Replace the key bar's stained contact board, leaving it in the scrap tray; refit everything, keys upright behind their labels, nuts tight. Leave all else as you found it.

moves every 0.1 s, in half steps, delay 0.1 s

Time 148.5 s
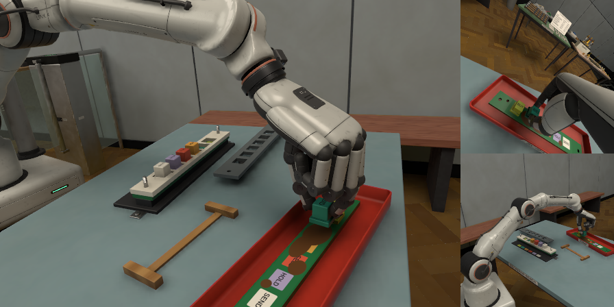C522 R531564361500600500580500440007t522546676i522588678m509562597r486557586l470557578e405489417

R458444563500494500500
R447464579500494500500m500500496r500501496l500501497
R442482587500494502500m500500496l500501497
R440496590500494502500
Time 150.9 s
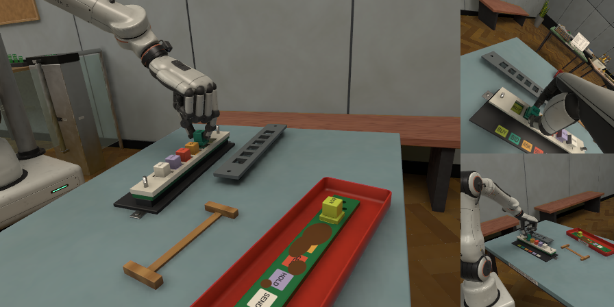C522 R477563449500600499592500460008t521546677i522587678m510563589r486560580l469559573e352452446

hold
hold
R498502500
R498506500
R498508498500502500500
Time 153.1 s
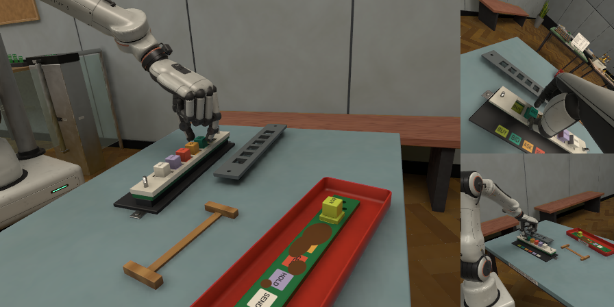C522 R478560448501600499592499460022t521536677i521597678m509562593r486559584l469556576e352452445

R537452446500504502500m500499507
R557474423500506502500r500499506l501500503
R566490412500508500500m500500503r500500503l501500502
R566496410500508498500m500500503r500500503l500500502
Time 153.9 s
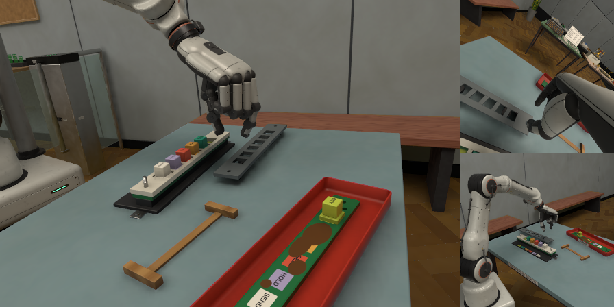C522 R504553413499600501587502451022t521536677i522598678m509561603r486557594l469556584e375459439

R564498410498510496500
R564498410498510496500
R564498412498508498500
R566498412498508498500m500500501
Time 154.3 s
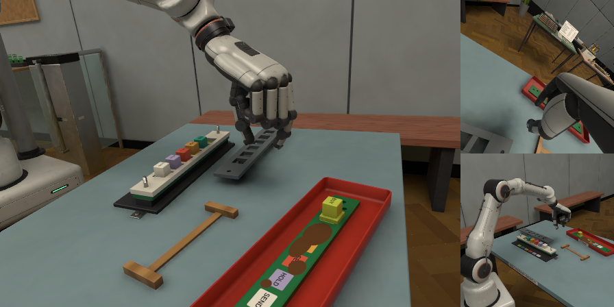C522 R517554396499600501584501446023t521536677i522598678m509562605r486557594l469556584e390469431

R566502410498508496500
R564508412498508496500
R559524420498508498500
R550542431498506498500
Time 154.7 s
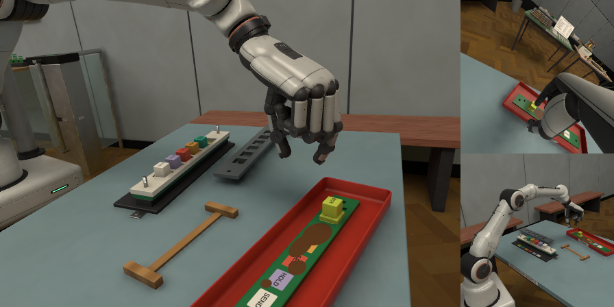C522 R531555377499600501581501441022t521536677i522598678m509561605r486557594l469556584e405486422

R531550458496504496500
R513544481496504496500
R504526496
R500512500
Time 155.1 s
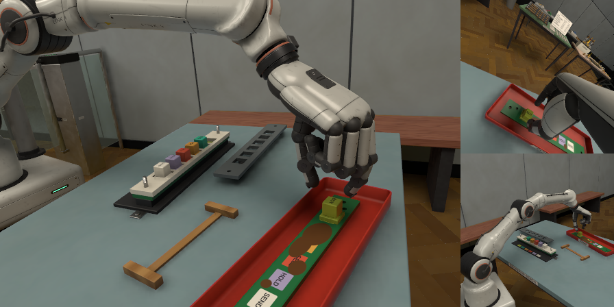C522 R537566369500600500579500439022t521536677i522598678m509561605r486557594l469556584e410495419

R498504502
hold
hold
hold
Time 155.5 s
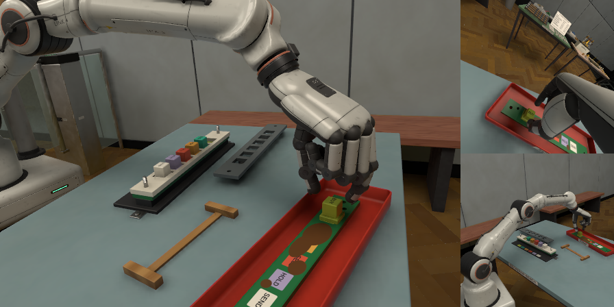C522 R538566369500600500579500439022t521536677i522598678m509561605r486557594l469556584e410495419

hold
hold
R496498500
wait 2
R500502498
R502508498
R500518498
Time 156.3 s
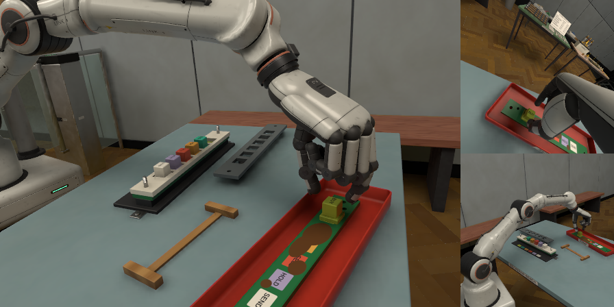C522 R538568369500600500579500439022t521536677i522598678m509561605r486557594l469556584e410496419

R498522500t500503500i499497500
R498520500t500506500i499495500
R498512500i500495500
R496506500t500505500i500494500
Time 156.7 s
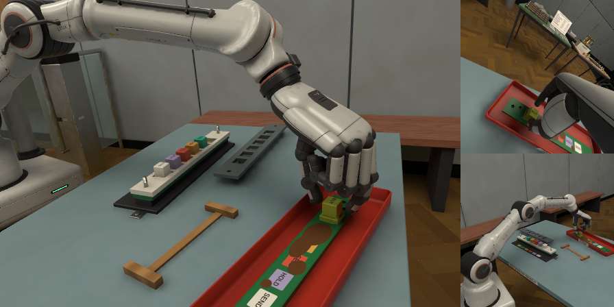C522 R538572369500600500579500439016t521540677i521594678m509561605r486557594l469556584e411496419

Rt500504500i501494500
Rt500504500i500494500
Rt500504500i501494500
Rt500500499i500498500
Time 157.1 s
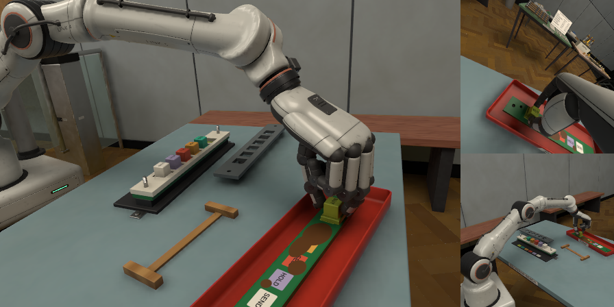C522 R538573369500600500579500439010t521544677i522589679m509561605r486557594l469556584e411496419

Rt500504499i500495499m500500499r500500499
Rt501508498i501492497m500500496r500500496l501501497
Rt501511498i501490497m500499495l501501496
R498496500t501510497m500500495r500500496
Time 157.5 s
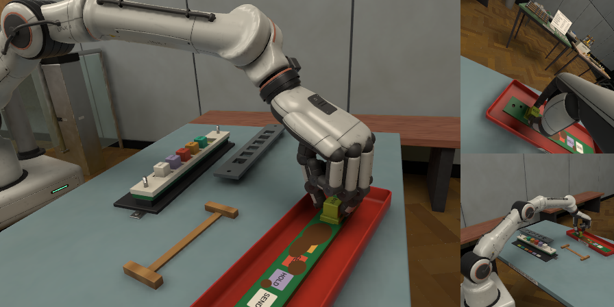C522 R538573369500600500579500439008t521544677i522586678m509562602r486557591l470556582e411496419

R498482500t501511497i502490497m500500495r500500496l501501496
R496464500m500500495r500500496
R494440504m500500496r500500496l501501497
R487428513502498500500i501490497m500500496r500501496l500501497
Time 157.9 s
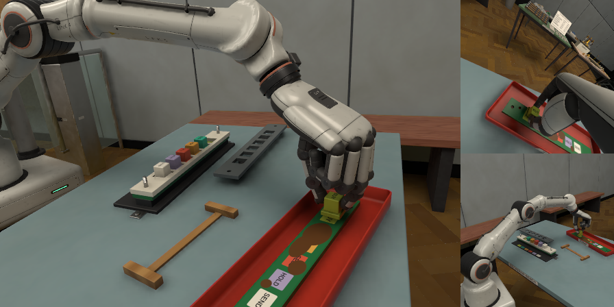C522 R538568369500600500579500439008t522545676i523586678m509562597r486557587l470557578e410495419

R474430538502496500500m500500496r500501496l500501497
R456444565500494500500
R445464583500494500500m500500496r499501496l500501497
R440484588500494502500
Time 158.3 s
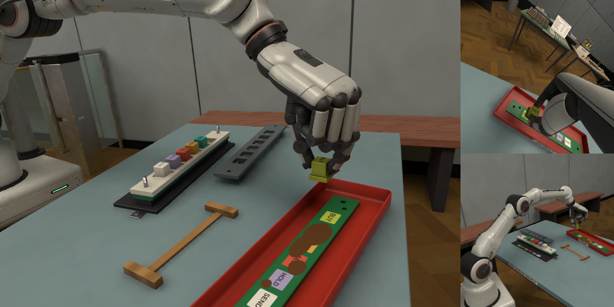C522 R532554380501600500581499441008t522545676i522586678m510562593r486558583l470558575e400479426

R438498588500492502500m500501497r499502498
R440500590502492502500
R440498588502492502500m500502499r500502499l500500499
R438498590502492502500
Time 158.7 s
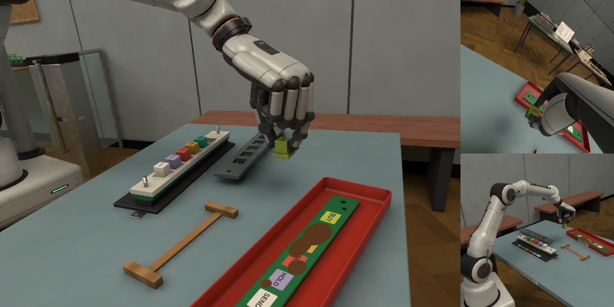C522 R519553399501600500584499446008t522545676i522586678m510563590r486560580l469559573e386466435

R438500590502492502500
R440500590502492502500
R440500592502492504500
R440498590502492504500
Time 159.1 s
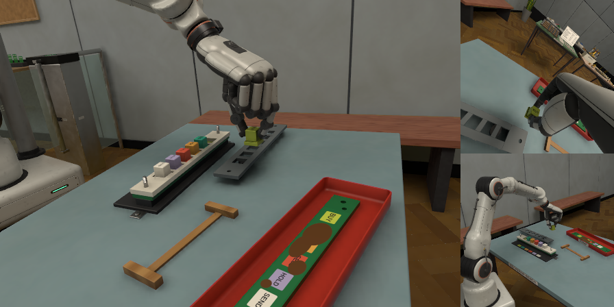C522 R504553422501600500587499451009t522545676i522586678m510564589r486560580l469559572e373459441

R440500588502492502500
R440500590502492502500
R440500592502492502500
R442504591502492502500
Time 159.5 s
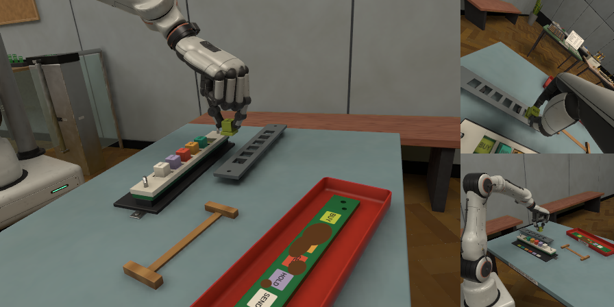C522 R492553442501600500590499457009t522545676i522586678m510564589r486560580l469559572e361454445

R447518583502494502500
R451530573502496502500
R467536550502496502500
R482538525
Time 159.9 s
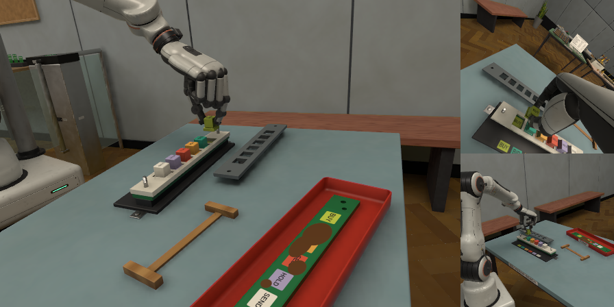C522 R482559458501600499592499460009t522545676i522586678m510564589r486560580l469559572e355453447

R494528508
R498514500
R500502498
hold
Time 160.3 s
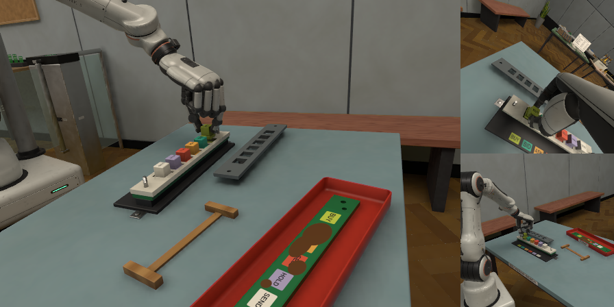C522 R481563459500600500592500460009t522545676i522586678m510564589r486560580l469559572e357453448

hold
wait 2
R498500498
hold
hold
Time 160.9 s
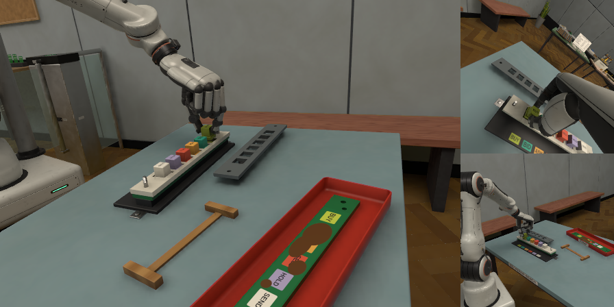C522 R481563459500600500592500460009t522545676i522586678m510564589r486560580l469559572e357453448

hold
R500500500
R500504498500502500500
R498508498500504500500
R498510498
R498510498
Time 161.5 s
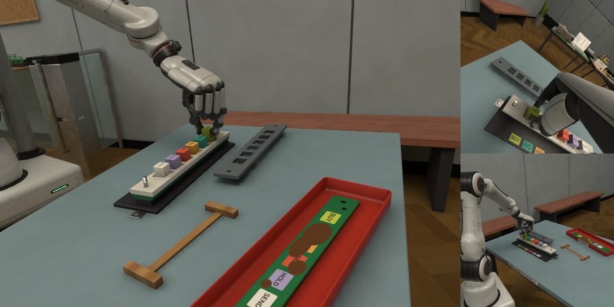C522 R481565458500600500591500459009t522545676i522586678m510564589r486560580l469559572e358454448

R498510498
R498508500
R498504500
hold
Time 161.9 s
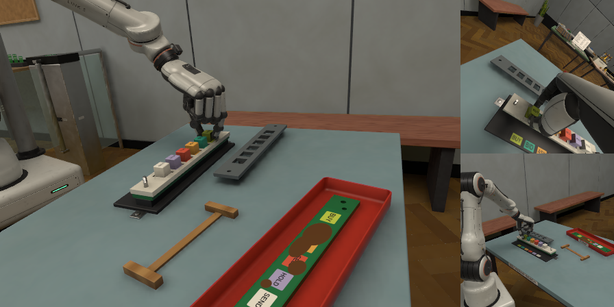C522 R482567458500600500591500459009t522545676i522586678m510564589r486560580l469559572e359454448

hold
Rt500507498i501493498
R498498498500498500500t500502500i500498500
Rt500499500i500501500
R498498498500502500500t500499500i500501500
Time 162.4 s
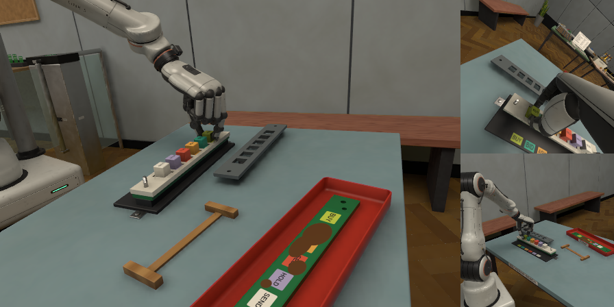C522 R482567458500600500591500459010t521544677i522588679m510564589r486560580l469559572e359454448

R498500500t500498500i500502500
R498498500500498500500t500498500i500502500
R498488500t500494500i499507500m500500503r500499502l500499502
R500476498t500493500i499508500m500497506r500499505l501498505
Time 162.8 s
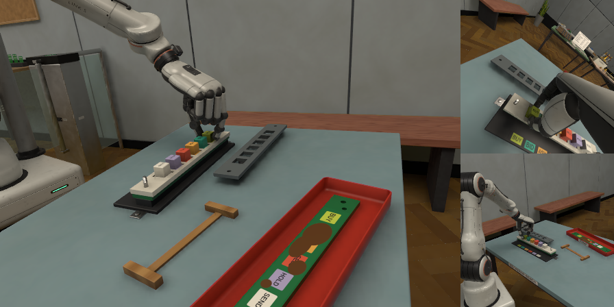C522 R482567458500600500591500459014t521542677i522590678m510564589r486560580l469559572e359454448

R510464497t500495500m499498511r500498505l502496506
R522458495m499500507r500498509l501498507
R538470494m499500505
R549484491m500500503r500499506l500500504
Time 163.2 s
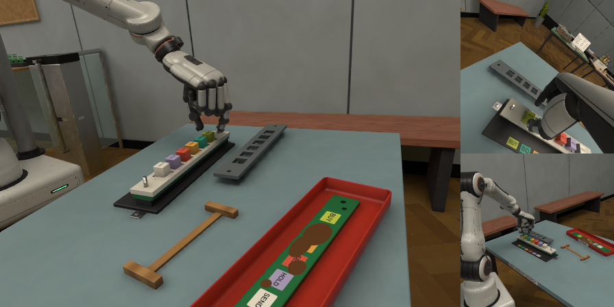C522 R485559458500600500591500459022t521536677i521598679m509562599r486558588l470556579e360454448

R543494491m500500503
R528496494500500498500m500500503r500500503l501500502
R512498497m500500503l501500502
Rm500500503l501500502
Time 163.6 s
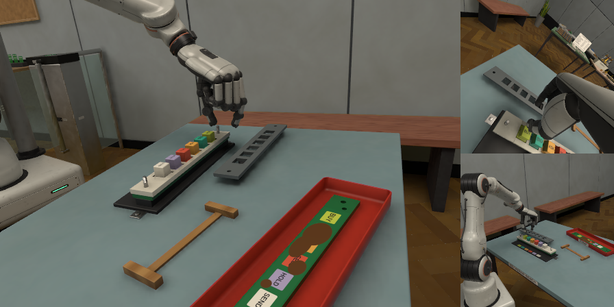C522 R494559456499600500591501460022t521536677i521598679m509561602r486557593l470556583e366456449

Rm500501503
Rl500500501
hold
Rt500494501i501507501m499500506
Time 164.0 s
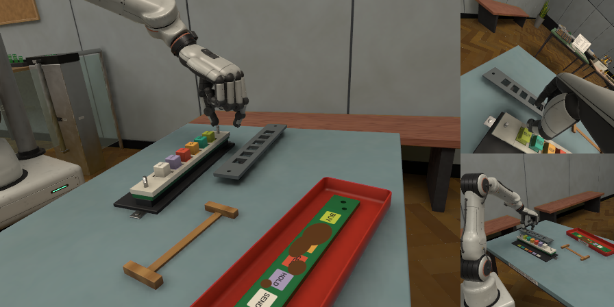C522 R494559456500600500591500460023t521536677i521598679m509562605r486557594l470556584e366456449

Rt500479503i500523503m498503528
Rt500466502i508540501m497532559
Rt500457498i507537498m498577564
Rt500467495i510526495m500574542
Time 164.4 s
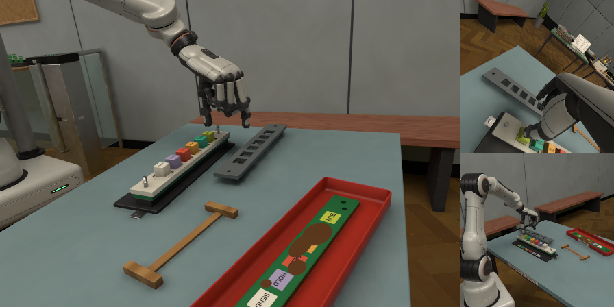C522 R494559456500600500591500460089t521503679i527636680m506591665r486557594l470556585e366456449

Rt500481496i506513497m503554514
Rm503523500
hold
Rt500502501i501498501m500501500
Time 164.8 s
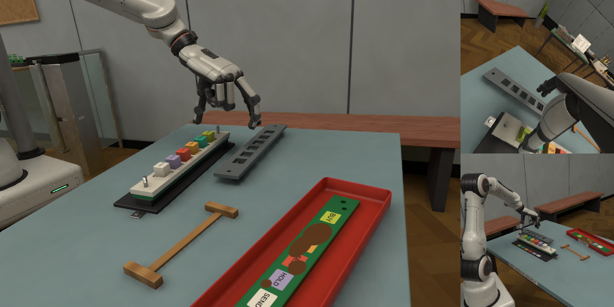C522 R494559456500600500591500460136t521484675i533649677m509648678r486557594l470556585e366456449

R500490500t500508501i501490501m500492500
R504478498t500512501i500485501m500488500
R524470496t500514501m500489500
R551472491i500490500m500488500
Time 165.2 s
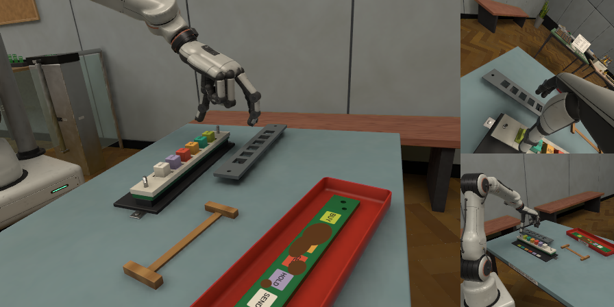C522 R496555456500600500591500460119t521495676i533634678m509637678r486557594l470556585e367456449

R567492488i500489500m500488500
R573518487500502500500i500489500m500488500
R559544488t500500498i500490500m500488500
R534564494t500507499i500490500m500489500
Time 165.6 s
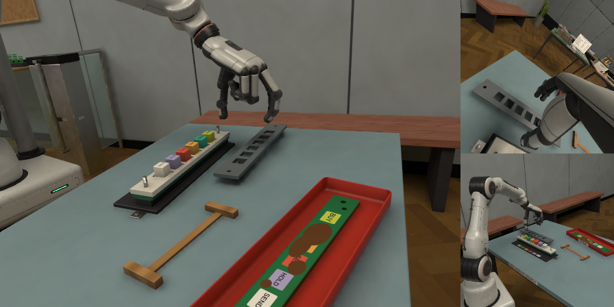C522 R511558454499600500591501459100t521501677i533622678m509622678r486557594l470556585e381463449

R512562497t500510500i500496500m500495500
R500548498t500511500i500496500m500496500
R496528500t500511500
R496516500t500501500i500497500m500497500r500500499l500500499
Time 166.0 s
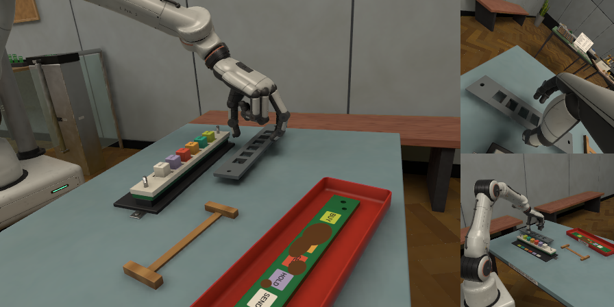C522 R513570453499600500591501459081t521513677i533616678m509615678r486557594l470556585e385465450

R498504500t500504500i500495500m500496500r500500496l500500497
Rt500503500i500499500m500501500r499500500l501500500
R498500500t500503500i500499500m500500499r500500501l501500501
Rt500502500i500502500m500502500
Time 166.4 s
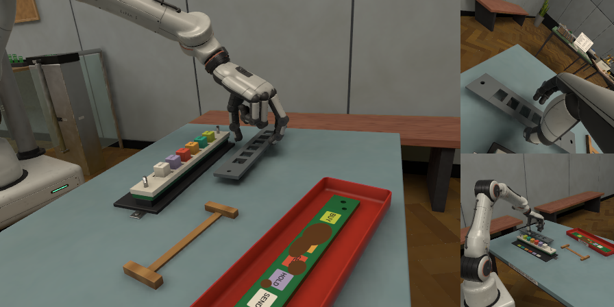C522 R513571453500600500591500459075t521517677i533613678m509614678r486557593l470556584e386466450

Rt500501500r500500501l500500501
hold
hold
R496508498
R494518498500502500500t500503500i500497500m500497500
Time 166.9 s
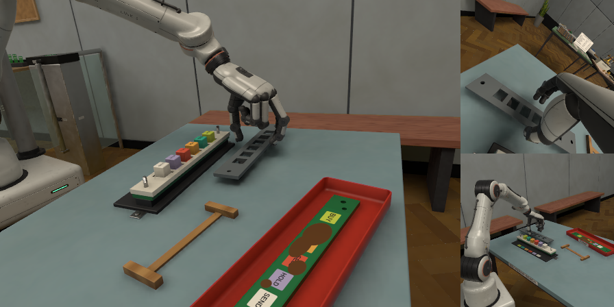C522 R513571453500600500591500459075t521518677i533614678m509614678r486557594l470556585e386466450

R496524498t500505500i500495500m500495500
R498520500t500505500m500495500
R498514498t500505500i500494500m500495500
Rt500504500i500494500m500495500
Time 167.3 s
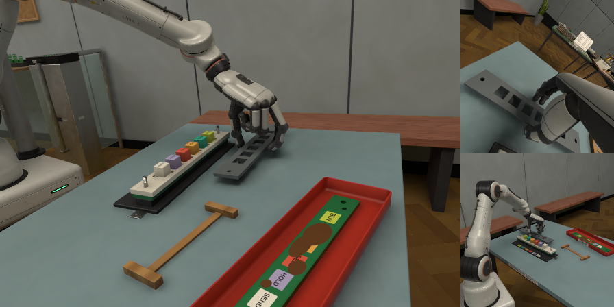C522 R513576453500600500591500458066t521522677i533609678m509610678r486557594l470556585e388467450

R496498500t500504500i500494500m500495500
Rt500504500i500494500m500495500
Rt500499500i500499500m500495500
Rt500503499i500498499m500499499
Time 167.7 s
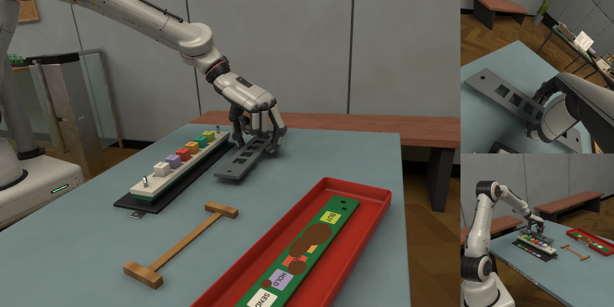C522 R513576453500600500591500458059t521523677i534604679m509603678r486557594l470556585e387467450

Rt501508499i500497499m500499499r500500498l501500498
Rt501513498i500495499m500498499r500500496l501500496
R498496500m500496499r500500496
R498484500t501512499i499493499m500495499r500500496l501501496
